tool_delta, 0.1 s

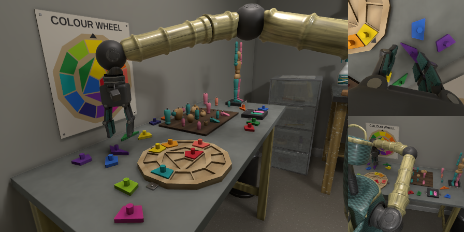R -182 217 623, 1 100 0, -100 1 4, 50. Base. Camera 297, -1 27 96, 100 4 0

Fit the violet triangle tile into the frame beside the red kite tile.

R498517507499499508500 B500500500
